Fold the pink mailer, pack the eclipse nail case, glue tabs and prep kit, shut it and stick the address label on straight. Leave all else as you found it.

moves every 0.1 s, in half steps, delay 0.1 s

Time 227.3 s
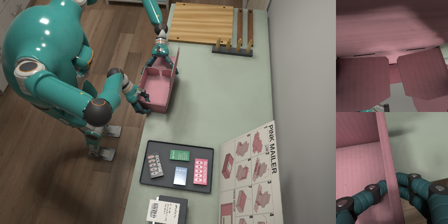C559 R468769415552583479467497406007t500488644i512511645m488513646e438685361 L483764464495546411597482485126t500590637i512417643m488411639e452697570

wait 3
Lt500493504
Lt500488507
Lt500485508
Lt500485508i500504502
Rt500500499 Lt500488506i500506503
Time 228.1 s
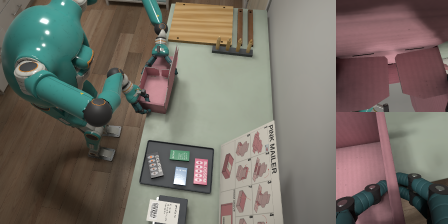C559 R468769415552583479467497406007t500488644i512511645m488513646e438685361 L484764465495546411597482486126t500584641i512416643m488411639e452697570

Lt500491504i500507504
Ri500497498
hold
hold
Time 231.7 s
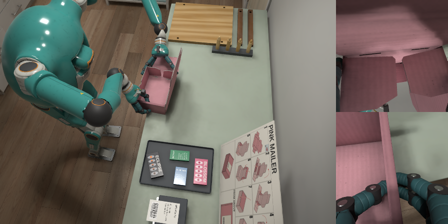C559 R468769415552583479467497406005t500489643i512510646m488511646e438685361 L483764464496546411597482486126t500589638i512424647m488411639e452697570

L488500492
hold
L497502496
Lt500497502
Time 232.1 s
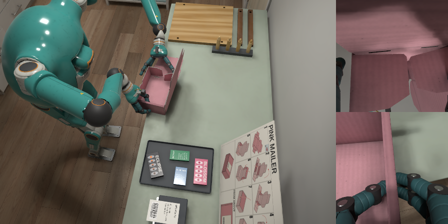C559 R468769415552583479467497406005t500489644i512510646m488511646e438685361 L482764463495546411597482485126t500587640i512425648m488411639e452698570

Lt500496502
Lt500495503
Lt500495503
L500498502t500489505i500506499m500516508
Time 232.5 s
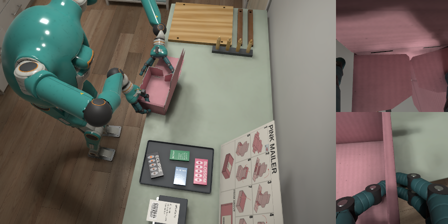C559 R468769415552583479467497406005t500489644i512510646m488511646e438685361 L482764463495546411597482485126t500583642i512426648m488411639e452698570

L502494512t500482504i500513499m500523508
L504490524m500521506
L508488533t500494501i500508499
L509484541502500500500t500502499i500510499m500511500
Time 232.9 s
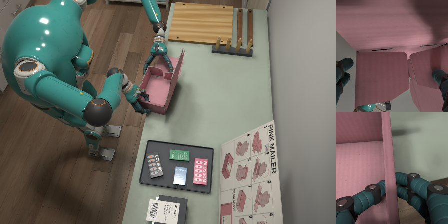C559 R468769415552583479467497406005t500489644i512510646m488511646e438685361 L482762468495546411597482485114t500567646i512439647m488434647e450696573

L506476548504502499500i500511500m500512500
L502466548506506497500t500495500i500511500m500512500
L491456542512510490500t500489500i500512500m500512500
L479448532520514486500t500487500i500504500m500512500
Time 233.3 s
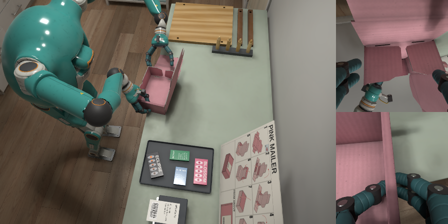C559 R468769415552583480467497406005t500489644i512510646m488511646e438685361 L482755478493551414596479480097t500564646i512452647m488448647e445687578

L476442523524518484500t500489500i500504500m500505500
L476444514525520481500t500490500i500503500m500505500
R502500500500496500500 L477450498527520481500t500491500m500504500
R502500500500494500500 L484458480527520481500t500490500e508442474
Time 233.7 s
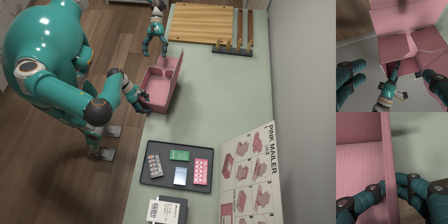C559 R468769415552583480468497405005t500489644i512510646m488511646e438685360 L477743481490567427588472462078t500550646i512456647m488455647e441673578

R502502500500494498500 L491470461527520481500t500498500i500504500m500504500
R500502500500494498500 L497478446529520481500t500489499i500512499m500512499
R500502498500492500500 L499486437529520481500t500498500i500500499m500501500
R500502498500490500500 L502488433527520481500t500492500i500503500m500504500
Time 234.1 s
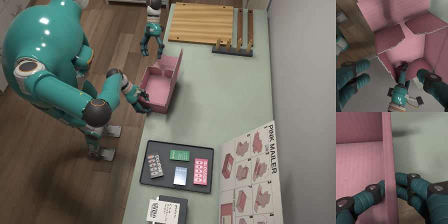C559 R468769415553583483473497404004t500489644i512510646m488510645e437684359 L475738471491583445577470443061t500541645i512463646m488463646e449661565

R502502500500492500500 L504492428525520481500t500502500i500494500m500494500
R502502500500494500500 L506496428525518481500e532452393
R502502500500494500500i500489496m500494498 L506500430523516482500i500496500m500496500
R502500500500494500500 L506504430522516484500
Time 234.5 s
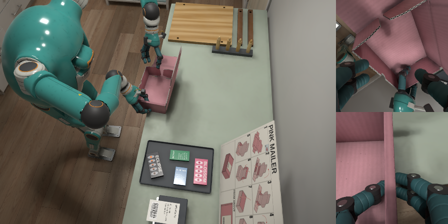C559 R468769415554583485478497403004t500488644i512510646m488510645e436684358 L476738456497593462563473428068t500543646i512458646m488458646e456652542

L508508430520516484500
L508510432518514487500
L511514433516510487500
L511520435512508490500
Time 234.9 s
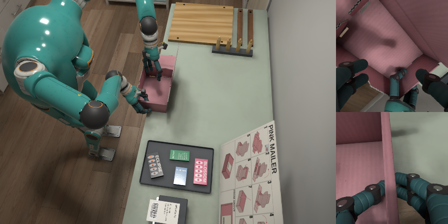C559 R468769415554583486479497402004t500488644i512509646m488510645e436684358 L478740441503597476553478418068t500543645i512458646m488458646e459650520

L512526439509508492500
L510528443507506495500
R500502500500498500500 L509526450505504495500
L509522458
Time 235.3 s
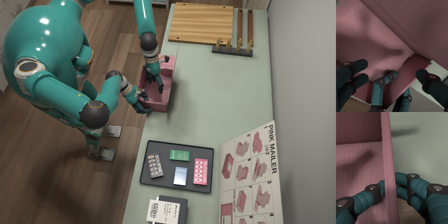C559 R468769415554583486479497402004t500488644i512509646m488510645e436684358 L481746428506598482548481414068t500543645i512458646m488458646e461655504

L508518466502502498500
L506514475e496510468
L502508487
L501502496500500498500
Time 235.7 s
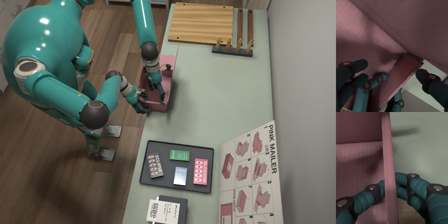C559 R468769415554583486480497402004t500488644i512509646m488510645e436684358 L482749423507598483547481414068t500543645i512458646m488458646e460658498

hold
hold
L495508497
L489516494
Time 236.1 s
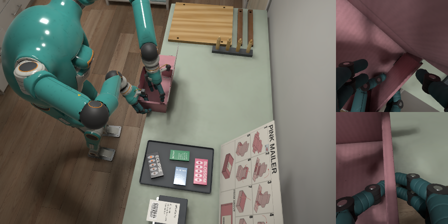C559 R468769415554583486480497402004t500488644i512509646m488510645e436684358 L482750422508598483547481414068t500543645i512458646m488458646e460658497

L491520495
L498518500
R502502500
hold
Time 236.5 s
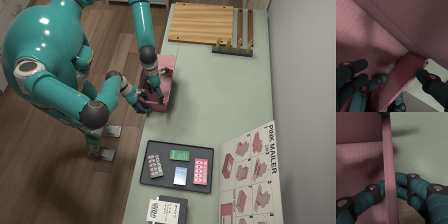C559 R468769415554583486480497402004t500488644i512509646m488510645e436684358 L480753422508598483547481414069t500544645i512458646m488458646e460660496

hold
L503512504
L503520506
L501518506
hold
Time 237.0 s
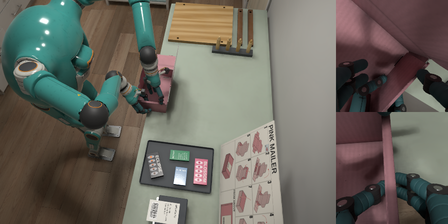C559 R468769415554583486480497402004t500488644i512509646m488510645e436684358 L480754422509598481546479414070t500545645i512458646m488458646e461660497

Lt500498501
L503516506505500503500t500497501
hold
hold
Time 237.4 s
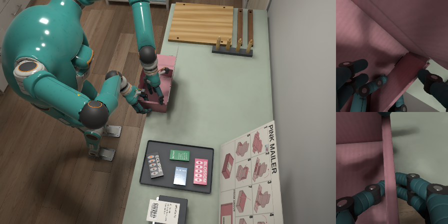C559 R468769415554583486480497402004t500488644i512509646m488510645e436684358 L480754422509598480546479414071t500546645i512458646m488458646e461660497

Rt500509496i500492496m500496498 Lt500496501
Rt500503499i500497499m500498500
Rt500499500i500501500m500501500 Lt500495501
Rt500498500i500502500m500502500 L501516504
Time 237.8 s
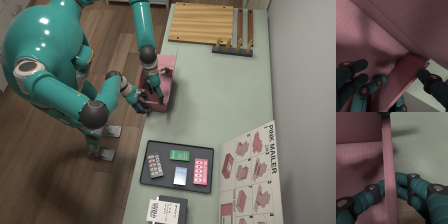C559 R468769415554583486480497402006t500487644i512510646m488510645e436684358 L480754422509598480546478414070t500545645i512458646m488458646e461660497

Rt500497500i500503500m500504500 Lt500495501
Rt500496500i500504500m500505500
Rt500493500i500507500m500508501 Lt500495501
Rt500493501i500507501m500509502
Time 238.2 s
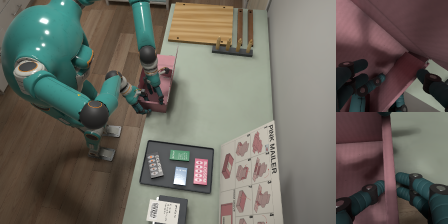C559 R468769415554583486480497402016t500482645i512515646m488515645e436684358 L480754422509598480546478414070t500544645i512458646m488458646e461660497

Rt500494501m500509502
Rt500495501 Lt500495501
Rm500506501
Rt500499500i500501500m500505501
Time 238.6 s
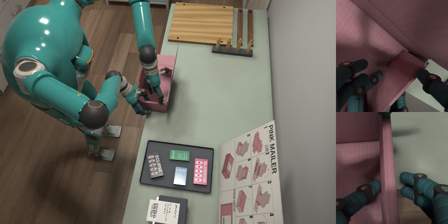C559 R468769415554583486480497402029t500475646i512519647m488521646e436684358 L480754422509598480546478414069t500544646i512458646m488458646e461660497

R502498498502500500500
R495476497508494501500t500501500 Lt500495500
R489450498516486501500t500502500m500499501 L501516506
R487434496529480503500t500503500m500496500e424446428 Lt500494500
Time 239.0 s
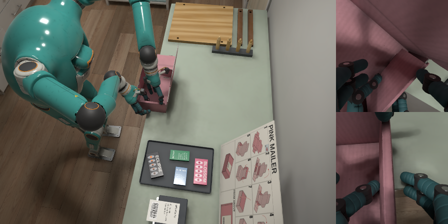C559 R467763415554584494484503401031t500474646i512520647m488524647e431680352 L481754422509598480546478414069t500544646i512458646m488458646e461660497

R488432490540478507500t500503500e393444411
R487442474548492518500t500503500e379454416
R489456459552510529500e387466435 Le503510493
R491472451549528536500t500502500
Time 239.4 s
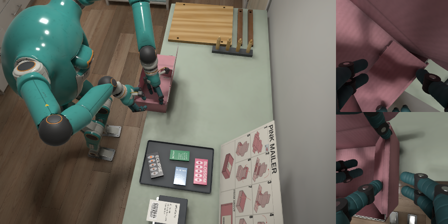C559 R463751410542587525486534407026t500478646i512520647m488521647e407670335 L481754422509598480546478414069t500544645i512458646m488458646e461660497

R495482446542538541500
R490490445539540546500
R488490445537542546500
R488492445536542544500
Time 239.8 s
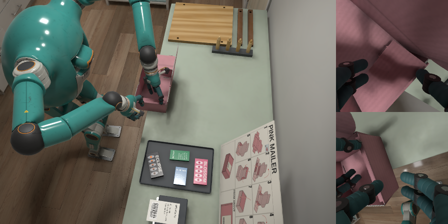C559 R460748399524588542446548430024t500479646i512520647m488521647e394669329 L481754422509598480546478414069t500544645i512458646m488458646e461660497

R489492449534538543500
R490494457529530536500
R492496469521524527500
R497498484513514514500
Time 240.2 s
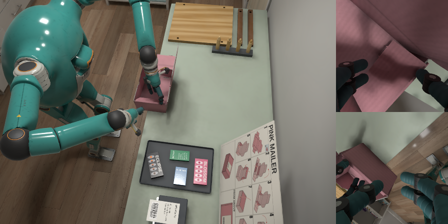C559 R458746390513582555420542457024t500479646i512520647m488521647e387671327 L481754422509598480546478414069t500544645i512458646m488458646e461660497

hold
hold
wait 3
R502504500
hold
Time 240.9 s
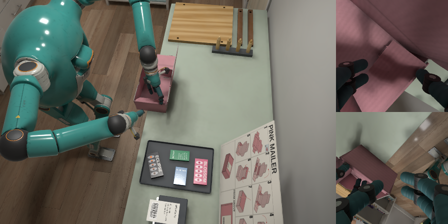C559 R458746390513581557419541459024t500479646i512520647m488521647e387671327 L481754422509598480546478414069t500544645i512458646m488458646e461660497

hold
hold
Rt500495501i500504501m500504501
Rt500475503i500525503m500524503
Rt500447498i500554498m500551499
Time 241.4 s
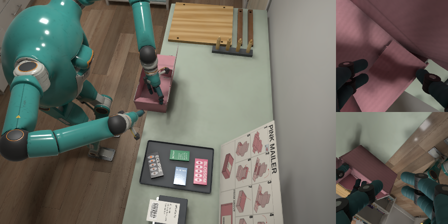C559 R458746390513581557419541459038t500472647i512527648m488527649e387671327 L481754422509598480546478414069t500544645i512458646m488458646e461660497

Rt500437487i500566487m500563489
Rt500447480i500556480m500551484
Rt500467481i500535481m500537480
Rt500483488
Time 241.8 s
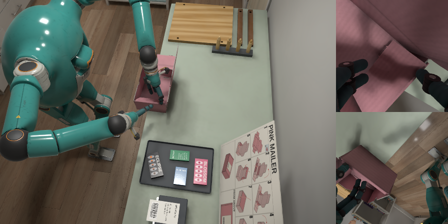C559 R458746390513581557419541459126t500405632i512596634m488592636e387671327 L481754422509598480546478414069t500544645i512458646m488458646e461660497

Rt500493494 Lt500495501
Rt500496495
hold
R502502500500500502500
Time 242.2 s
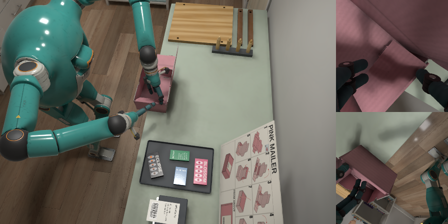C559 R458746390513581557419541459126t500399626i512602629m488602629e387671327 L481753422509598480546478414069t500544646i512458646m488458646e461660497

R507506503503504506500 L499518504504492501500
R516512507506508511500 L496520503502484498500
R520520511511514516500 L494520501500480498500
R521526515516518522500 L494520501500480498500t500495500
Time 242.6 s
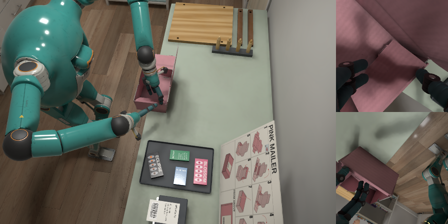C559 R460748391510579560413536466126t500399626i512602629m488602629e392673328 L480754421513597478553475419069t500543646i512458646m488458646e459657496

R523530516521522525500 L496520501500480498500
R525534518523526526500e540520509 L496520501500480498500
R526536520523526526500 L496520501498480498500
R526536520523526528500 L496518501498480498500t500496500
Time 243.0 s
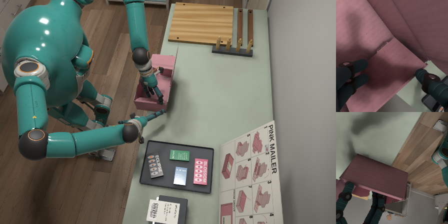C559 R465755396507570571403521488126t500399626i512602629m488602629e400678330 L479755420520595476562469428068t500543645i512458646m488458646e456653492

R524534518521524527500 L496518501498480498500
R521530517518522523500 L496518501498480498500t500497500
R517526513515518518500 L496518501496480499500
R512520510513514514500 L496518501496480499500
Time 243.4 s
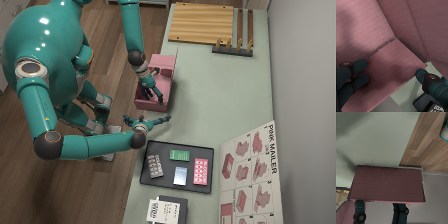C559 R469762400507561579400503506126t500399626i512602629m488602629e406685332 L478756419527593474570463439068t500543645i512458646m488458646e451649487

R509512506508508509500 L498516500498486500500t500497501
hold
hold
Lm500499500
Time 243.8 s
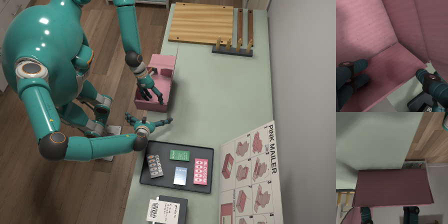C559 R470763401507559581400499510126t500399626i512602629m488602629e407687332 L478756419529592474572461444069t500544645i512458646m488458646e449648484

hold
L500514502500494502500e508512501
L498516500498488500500e503510495
L498516500496486501500m500500501e500510490
L498516500496486501500e503510493
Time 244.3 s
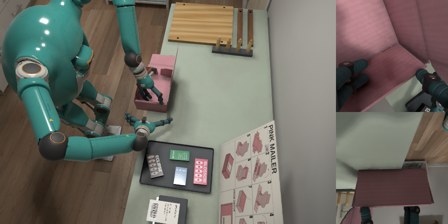C559 R470763401507559581400499510126t500399626i512602629m488602629e407687332 L477756418532591473574458448069t500543646i512458646m488457646e448647483

L498516500496486503500e505512495
L500516500496488503500e508514499
L500516500498490500500e513518502
L500514500498490500500e515520503
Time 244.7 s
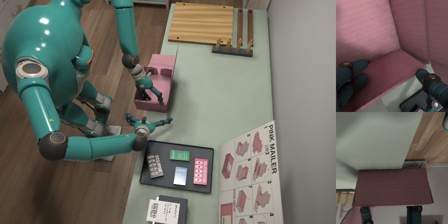C559 R470763401507559581400499509126t500399626i512602629m488602629e407687332 L477757418536589472578455456069t500544646i512458646m488457647e449649483

hold
L500514502501496504500t500497500m500501499
hold
hold
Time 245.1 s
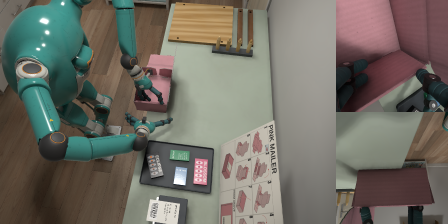C559 R470763401507559581400499510126t500399626i512602629m488602629e407687332 L477757417537588472579454459070t500544646i512458646m488457647e450649484

R525508506500504500500
R551514513500508500500
R566516517500508500500
R569516520500508500500
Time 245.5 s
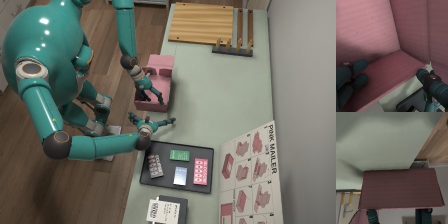C559 R477765403510559580401499513126t500399626i512602629m488602629e413690335 L477757417538588472579453459070t500544645i512458646m488457646e450649484

R552512521500506500500
R532506521500504500500e526504520
R520502519 Lt500496500
R513500516 Lt500496501
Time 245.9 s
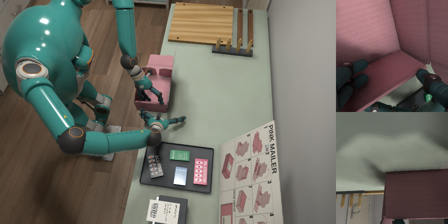C559 R487767407513559580401499516126t500399626i512602629m488602629e420692340 L477757417538588472579453459070t500544645i512458646m488457646e450649483

R506502511 Lm500501501
hold
hold
Lt500495500
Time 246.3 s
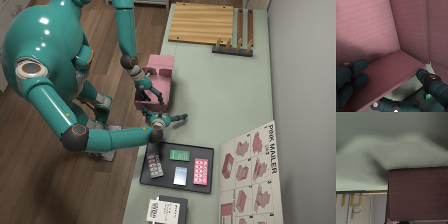C559 R488767409513559580401499516126t500399626i512602629m488602629e421692341 L477757417538588472579453459069t500544646i512458646m488457647e450649484

hold
R502502502
R503502506
R501500508
R501500508 Lm500501499
R502502510
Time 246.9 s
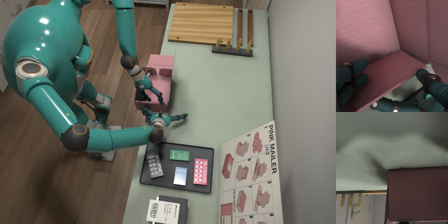C559 R488767410512559580401499516126t500399626i512602629m488602629e421693341 L477757417538588472579453459069t500544645i512458646m488457647e450649484

R502502510
R501500508 Lm500501500
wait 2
L498510500m500502500
L498506498
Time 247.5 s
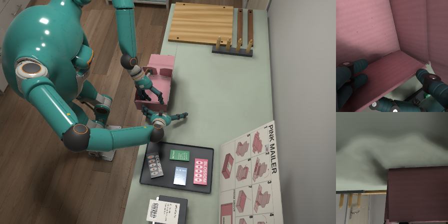C559 R488767411512559580401499515126t500399626i512602629m488602628e422693342 L477757418538588472578453459069t500544645i512458646m488457646e450649484

L498504498
L498502498
L498502498
hold
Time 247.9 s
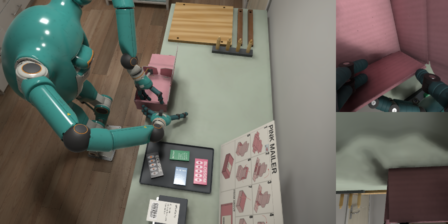C559 R488767411512559580401499515126t500399626i512602629m488602628e422693342 L477756418537589472579454459068t500542646i512458646m488457646e450649484

Lm500503500
hold
Lt500498500
hold
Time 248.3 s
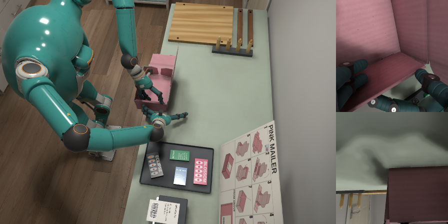C559 R488767411512559580401499516126t500399626i512602629m488602628e422692342 L477756418537589472579454459068t500542646i512458646m488457646e450649484

R500502502500502500500 Lt500498501m500503501
R501502504 Lt500498501
R501502506 Lt500499500
hold
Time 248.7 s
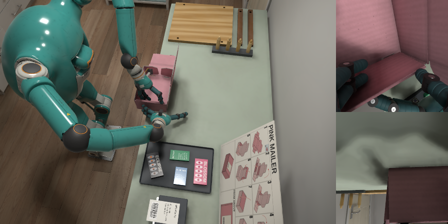C559 R488767412513559580401500516126t500399626i512602629m488603628e422693342 L477756418537589473579454459068t500543646i512458646m488457647e450649484

hold
R501500504
Lm500503499
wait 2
L500508498t500499500
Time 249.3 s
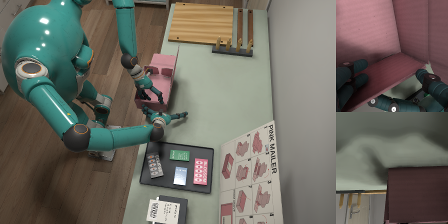C559 R488767412512559580401500516126t500399626i512602629m488603628e422693342 L477756418537589473579455459069t500543646i512458646m488458647e450649484

L500514498
L500516498
L500520498
hold
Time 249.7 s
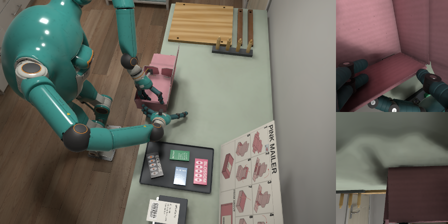C559 R488767412513559580401500516126t500399626i512602629m488602628e422693342 L477757418537588472579454459070t500545645i512458646m488458646e450650484

L500518498t500497501
hold
Lt500496501m500501501
hold
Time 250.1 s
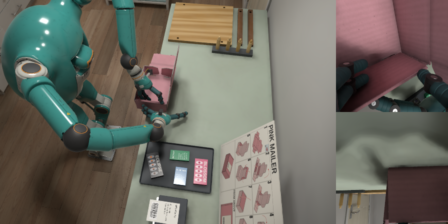C559 R488767412512559580401500516126t500399626i512602629m488602628e422693342 L477757418538588472578453459070t500545645i512458646m488459646e450650484

Lt500495501
R500502500
R489500486 Lt500495501
R472496470500502500500 Lt500494501m500500501
R449492466500498500500
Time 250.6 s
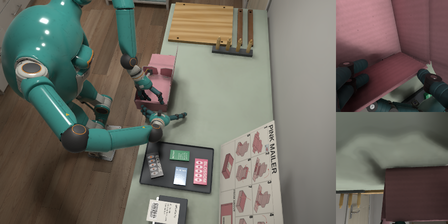C559 R485766409513559580401500516126t500399626i512602629m488602629e419692339 L477757417538588471578453460070t500545645i512458646m488459647e450650484

R437490475500494500500
R457494487 Lt500493501
Lm500499499
R500502498
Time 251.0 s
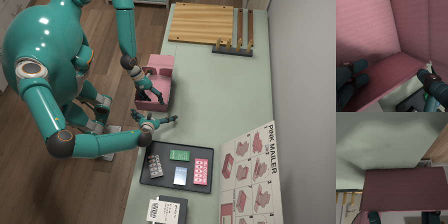C559 R476764405511559580401500514126t500399626i512602629m488602629e412689335 L477757417538588471579453460070t500545646i512458646m488458647e450650484

hold
R498500498t500504504i500495503m500495503 Lt500493500
R479496498500496500500t500508507i500492505m500492505
R460494495500494500500t500506504i500496503m500496503 Lt500493500
R471496495t500502502i500497502m500497502 Lt500493500
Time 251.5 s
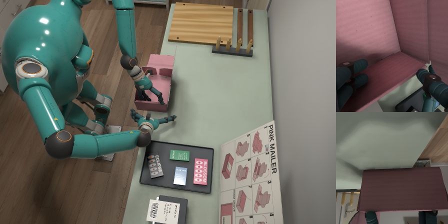C559 R472764405509559580401500512126t500403630i512596632m488596632e409688333 L477757417538588471578453460070t500544646i512458646m488457646e450650483

Rt500503503i500495503m500495503
Rt500502502i500495502m500495502
Rt500504503i500496502m500496502
Rt500506504i500496502m500496502 Lt500492500
